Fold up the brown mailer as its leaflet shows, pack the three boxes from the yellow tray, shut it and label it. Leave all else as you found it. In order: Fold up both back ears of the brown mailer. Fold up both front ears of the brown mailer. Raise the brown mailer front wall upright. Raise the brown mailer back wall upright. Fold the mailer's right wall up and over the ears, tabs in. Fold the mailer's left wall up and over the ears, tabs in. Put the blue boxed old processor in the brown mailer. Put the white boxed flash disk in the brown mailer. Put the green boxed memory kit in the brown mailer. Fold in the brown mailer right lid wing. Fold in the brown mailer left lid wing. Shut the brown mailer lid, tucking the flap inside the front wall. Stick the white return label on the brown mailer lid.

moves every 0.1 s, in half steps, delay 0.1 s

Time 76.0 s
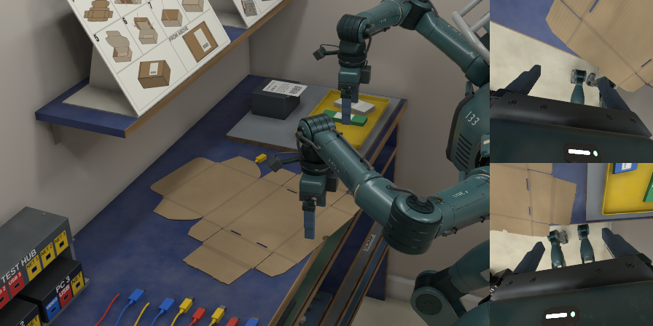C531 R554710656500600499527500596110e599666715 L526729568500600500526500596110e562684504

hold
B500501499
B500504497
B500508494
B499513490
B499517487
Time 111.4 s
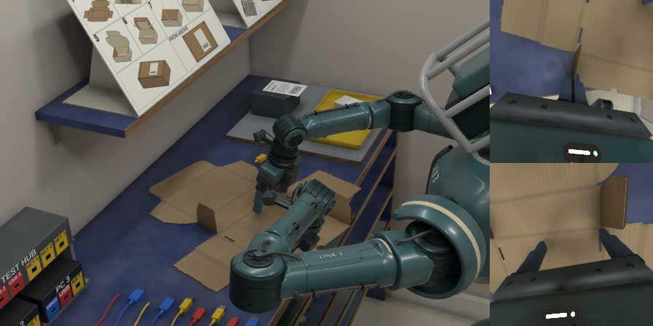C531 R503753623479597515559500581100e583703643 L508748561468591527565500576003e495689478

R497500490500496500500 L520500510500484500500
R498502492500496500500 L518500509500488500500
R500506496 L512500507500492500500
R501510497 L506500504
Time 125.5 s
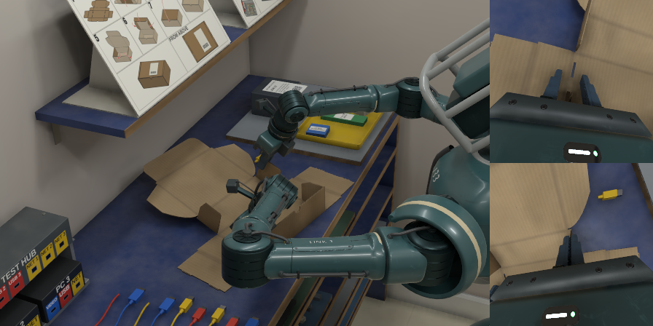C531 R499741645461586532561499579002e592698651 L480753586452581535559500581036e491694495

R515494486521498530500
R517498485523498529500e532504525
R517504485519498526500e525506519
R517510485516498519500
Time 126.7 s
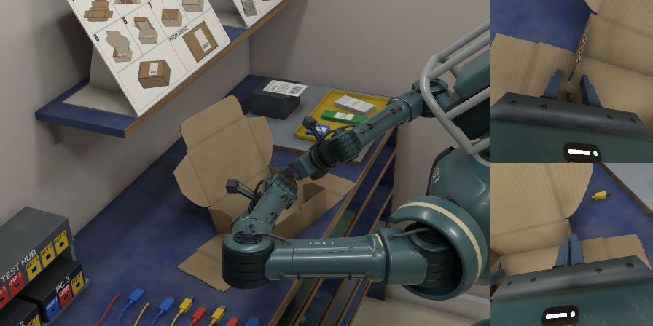C531 R513742635438562548562500579003e602702658 L480753586452580535559500581036e491695495

R514544487e499508498
R507536492
hold
hold
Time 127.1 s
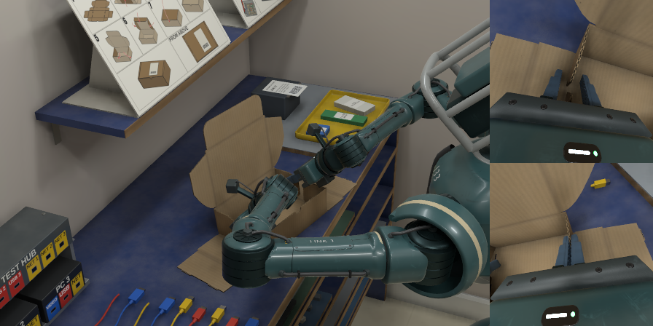C531 R515745633440565547562500579003e602703658 L480753586452580535559500581036e491694495

hold
hold
R496522502504498503500 L501516497
R500526500511498510500 L504516494
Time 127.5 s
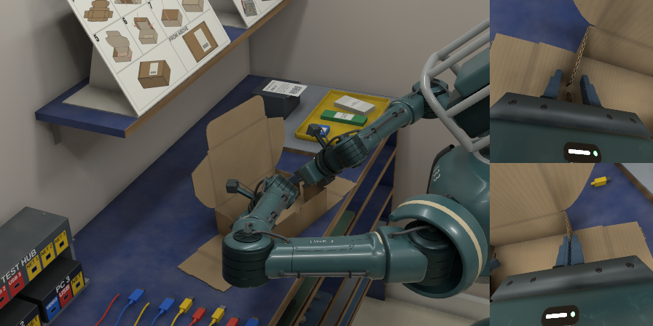C531 R515745633440565547561500579002e602703658 L480753586452580535559500581036e491694495

R500524500508500507500
hold
R495516504498500496500
hold
hold
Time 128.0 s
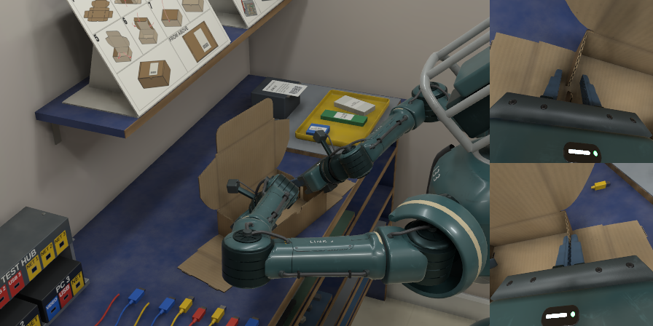C531 R516746632435558550561500579002e603705658 L480753586452581535558500581036e491694495

R495516504498500496490 L501518497501500502464
hold
hold
hold
hold
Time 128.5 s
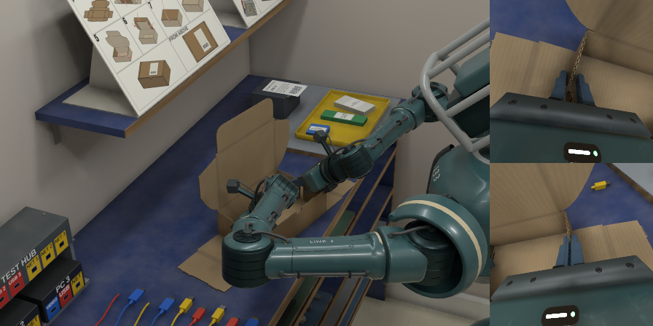C531 R516746632435557550561500579002e603705658 L480753586452581535558500581011e491694495

hold
hold
hold
R495514503
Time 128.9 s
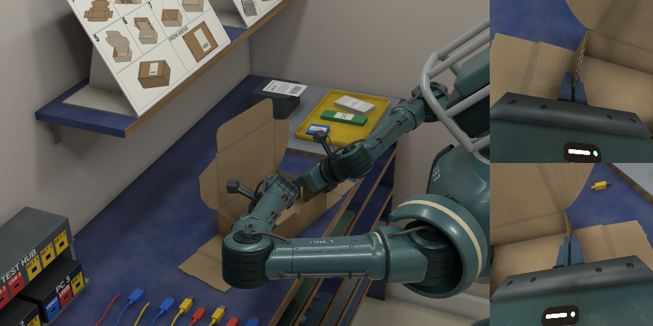C531 R516746632435557550561500579002e603705658 L480753586453581535559500581003e491694495

R495510503
R493506499498500496512
R492498497
R497486493497498495500
R518456478483496488500e508468507
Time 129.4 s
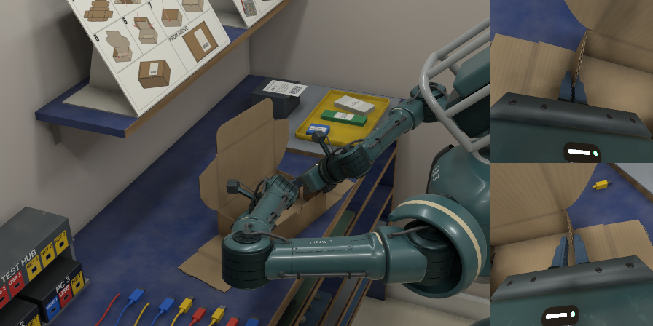C531 R515746631436559549561500579014e602704658 L480753586453581535559500580003e491694495

R543434470467492478500e529454519
R558442505457490472500e567460534 Le500508504
R565466551454488469486
R567492579452488470500
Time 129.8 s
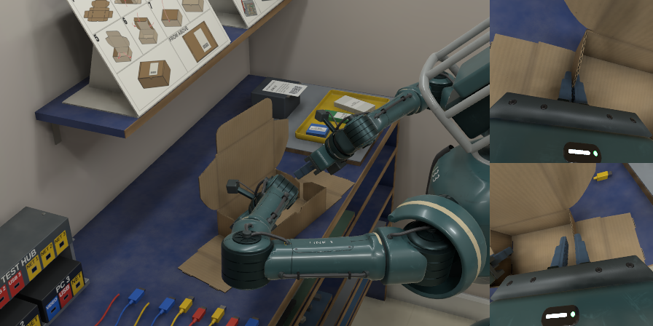C531 R525734630445578529557510582014e615697664 L480753585453581535559500581003e491694495

R562508579456490473500
R539510552472494483500
hold
hold
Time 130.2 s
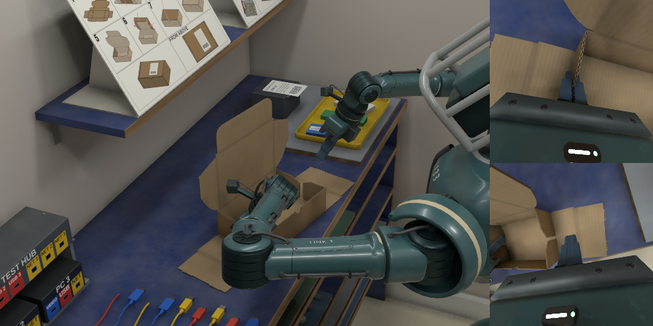C531 R536735643457590504554523581000e628699667 L480753585453581535559500581003e491694495

hold
hold
R520516537486496502500 L499502498504498500500
R542530573470490503500 L499486498506498499500
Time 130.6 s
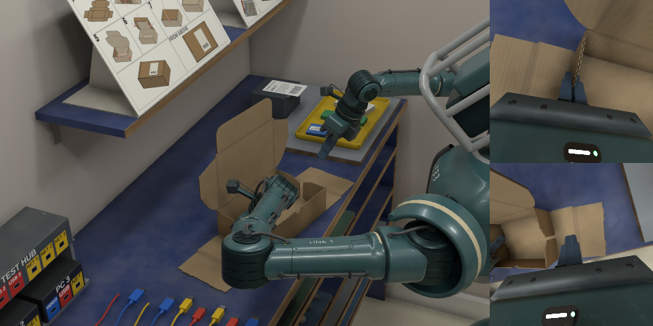C531 R536735643457590504554522581000e628699667 L480753585453581535559500581003e491694495

R553544583464490504500 L501472502508498498500
R548552568465490506500 L503468501507500497500
R532564544465490506500 L499482498505500496500
R515566522467490505500 L500494500
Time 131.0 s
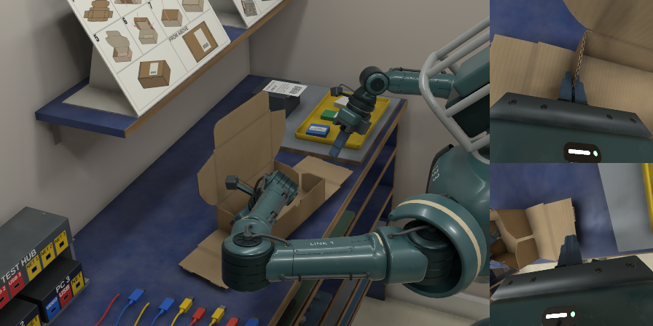C531 R545744658455587480548543577000e644706668 L481748585453580538558495581003e492693492

R495548494479492503500
R481522474e485506501
R475508467500500500500 Le501496502
R480502472 L500502500
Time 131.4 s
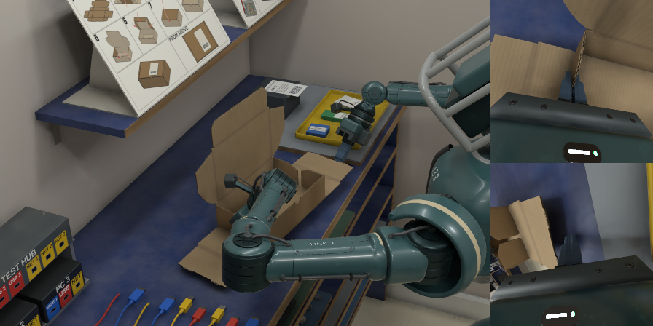C531 R545754657454581463542556571000e644711667 L480748585454580539558494581003e492693491

R488492479 L500512500497500504500
R495482485 L501528497494500505500
R496474487498500501500 L502536499494500505500
R498470486496500502500 L500534500
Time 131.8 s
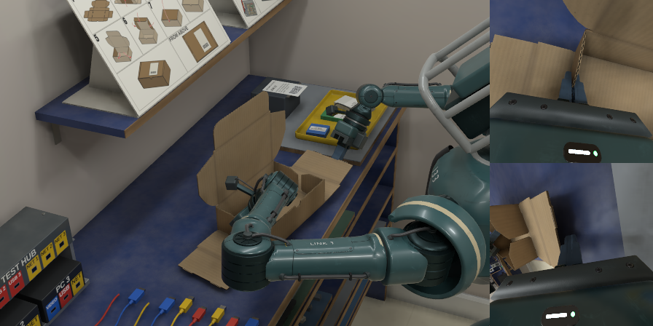C531 R542752653454581464543556571000e642710668 L480750585453580537559497581003e492693493

R499458479498498505500 L500522500496500502500
R494448470498498505510 L499518498
R487448464500500504500
R482452462502500504524
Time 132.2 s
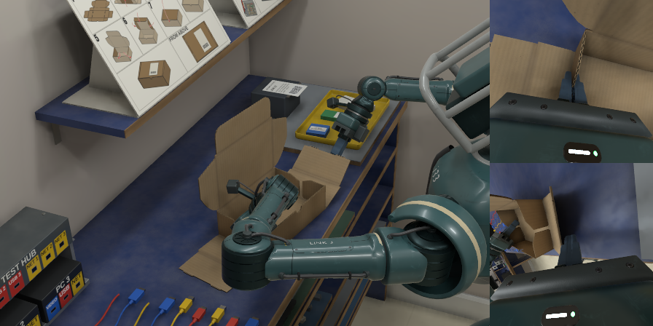C531 R542743649452579462541559570000e642708668 L481753586453581535559499581003e491694494

R475458461503500501500
R469466459504500498520
R465476455504500498500
R464484453503500496517e452482497
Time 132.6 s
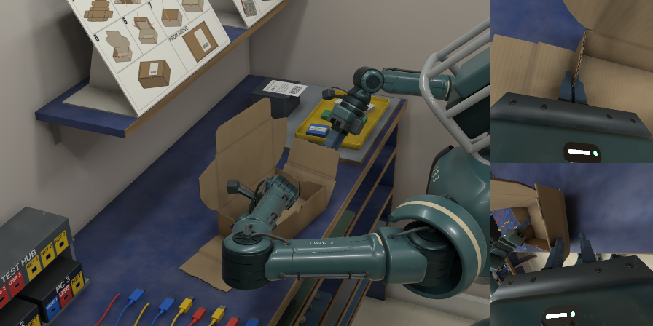C531 R536733639451579464541557571037e634705668 L481753586453581535559499581003e491694494

R464492453
R463500456500500500508
R467512460
R470518466500500500500
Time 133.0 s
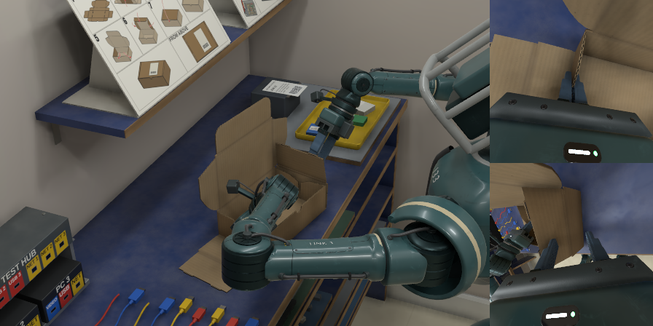C531 R528732629452580465541556572055e625703667 L481753585453581535559500581003e491695495

R467522474504500498500 L499518498502498504500
R462524481510502497500
R463528487520504495500
R471530494529508495500
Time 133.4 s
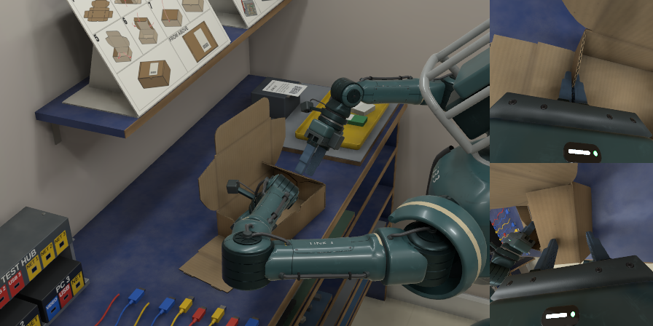C531 R521736624452583470543552574055e616703664 L481753585452581534558500581003e491694495

R476530501535510494500
R481528507538510495497
R486528509536512496500
R489530510536512496491e462478481
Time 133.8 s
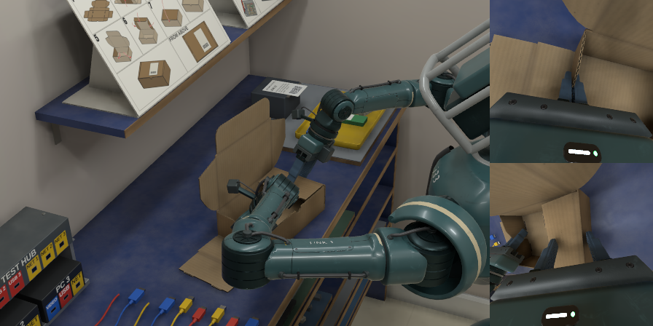C531 R517742624455589495549530582052e607699661 L480753585452581534558501582003e491694495

R490528511535514499500
R490528511532512502492
R485534516533512504500
R480536514532512507490
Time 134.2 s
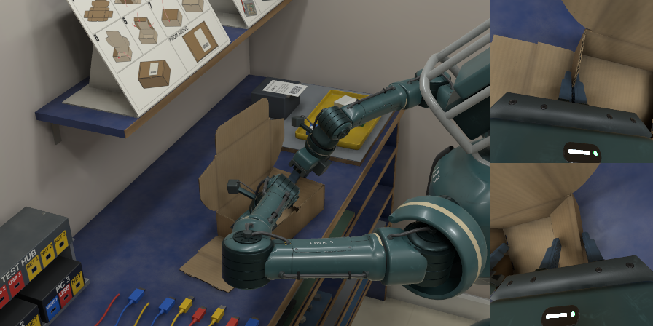C531 R516746627456587523557508582038e600695657 L480753585451581533557501582003e491695495

R488530517520510504487
R496524511505502502483
R502520508
R503518512499502498490
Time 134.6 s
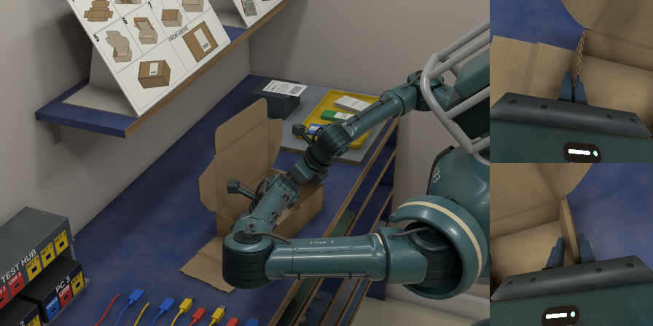C531 R515749630453581535561501580022e599696656 L480753585451581533557501582003e491695495

R506514513502502495490
R507508514504502494490
R507504514503504492491
R504502513503504492492
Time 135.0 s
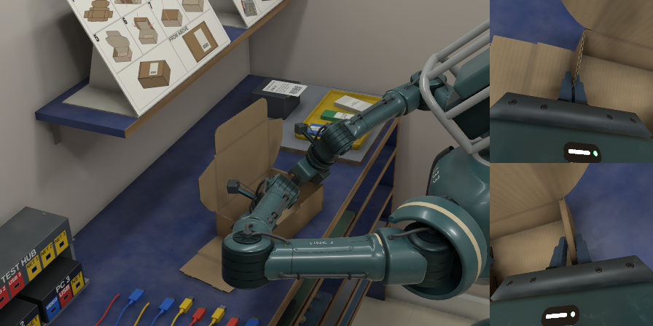C531 R515748630452581534560502580016e600696657 L480753585451581533557501582003e491695495

R503500512502504495493
R500498509503504496495
R499498507503504496495
R499498507501504497495
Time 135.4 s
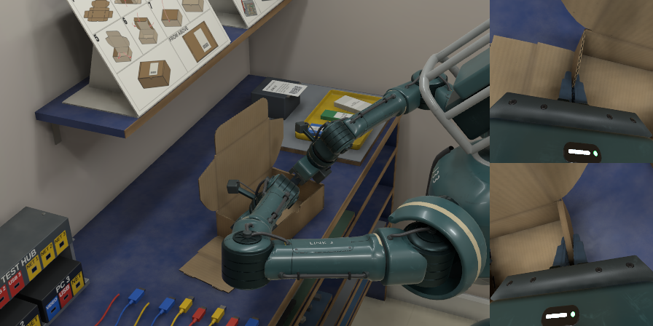C531 R516748631454582535560500580009e601696657 L480753585452581534557500582003e491695495

hold
hold
R500518509499504498508
R500534509
R500542509e494514496
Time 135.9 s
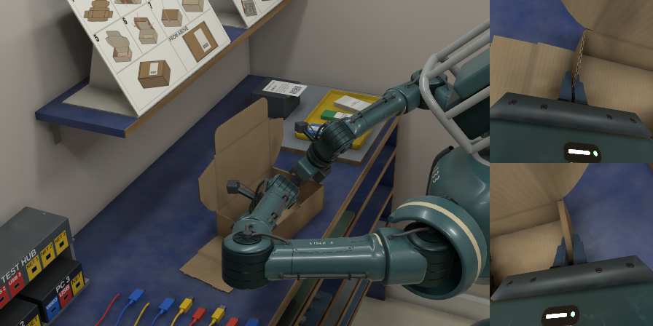C531 R516748631453581535560500580010e601697657 L480753585451581533557501582003e491694495

R500552509e495516498
R502556508
R501554506498504496506
R501548506
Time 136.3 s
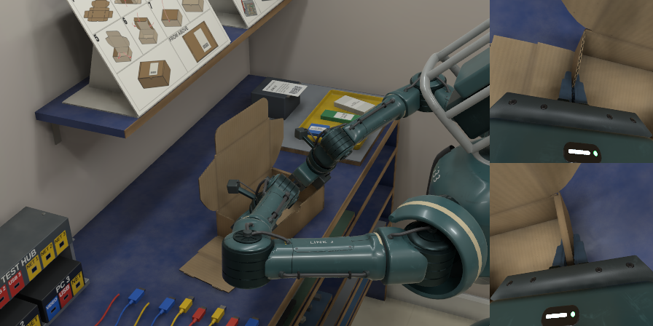C531 R516753631454582534560500580010e600698657 L480753585451581533557501582003e491694495

hold
hold
hold
R502544508502504499500
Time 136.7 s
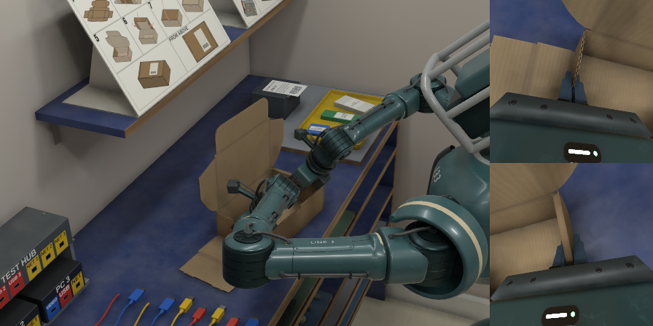C531 R516753631454582534560500580010e600698657 L480753585451581533557501582003e491694495

hold
hold
R501536506502504499490 L502510504503504501514
R499530507 L502504504
R501528506 L502498504504502503500
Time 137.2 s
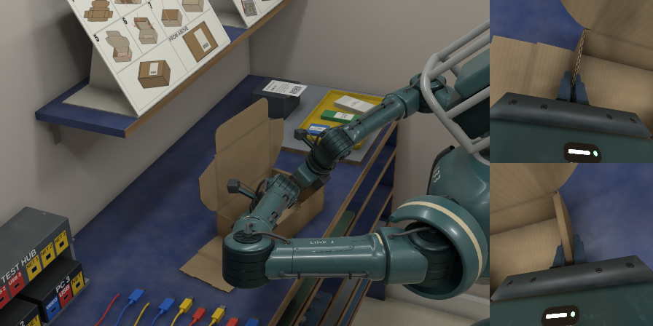C531 R516753631454582534560500580009e600698657 L481753585452581534558500581015e491694495

L501488502
L505462497
L510434493502502499500e506462484
L514424489501506488500e508460470
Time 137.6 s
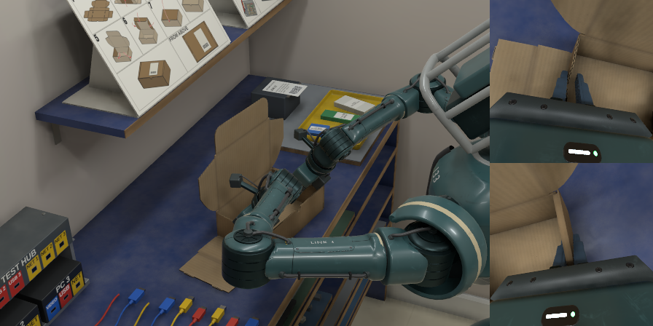C531 R516753631454582534560500580009e600698657 L482747585451580535559500581017e491693494

L512428483500510478496
L486446462500512471500
L459468442500514469484
L439494425500514469500
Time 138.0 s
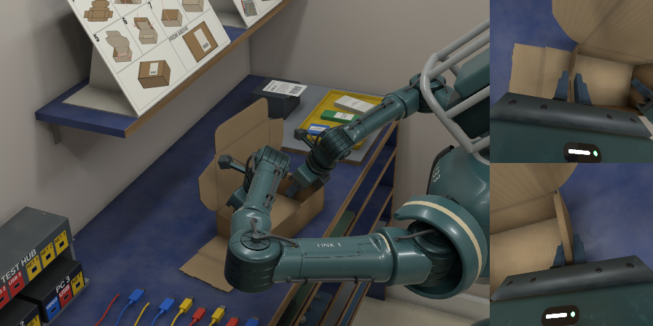C531 R516753631454582534560500580009e600698657 L480732576471587539564487576004e495688480

L437512424501514471500
L459514451500510482500
L485508483
hold
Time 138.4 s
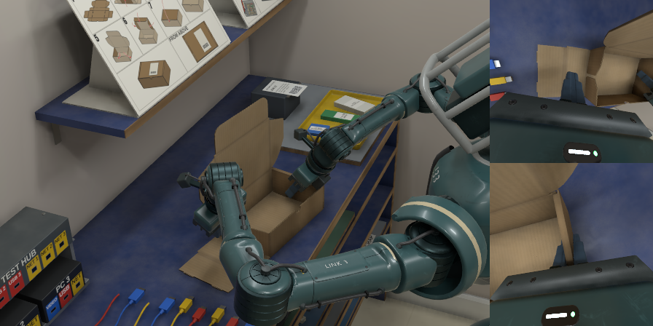C531 R516753631454582534560500580009e600698657 L472733565486590542567477571000e498691471

hold
L497502504500500500500
L497502504
R499526507 L494504496501500497500
R499512507498504501500 L476518460505502487500
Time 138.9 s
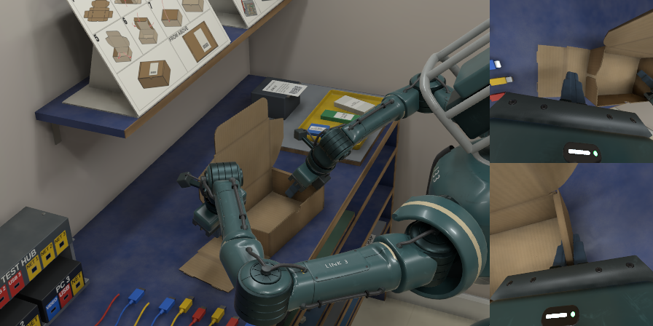C531 R516753631454582534560500580009e600698657 L472733565486590542567477571000e498692470

R501496506495504504500 L455532426511504472500
R500482504494504505500 L448544419515506466500
R499472503494500505500 L454552431515506466500
R501480502e511494504 L468562457513506467500e500514500
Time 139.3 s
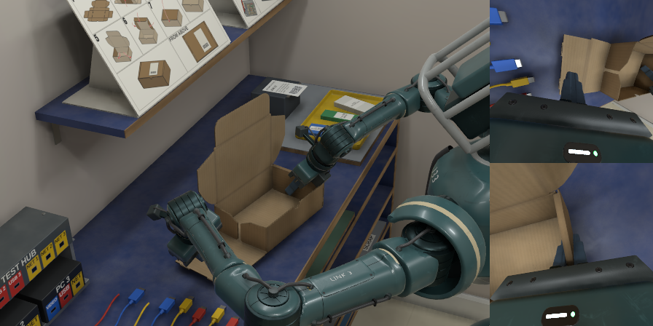C531 R516751632453582533562504579009e601698658 L463741551505587549563459566000e501696463

Re503490501 L486566480512506470500
R500500500498500501500 L506548508508504480500e490512516
L519524526
R500498500 L523504533
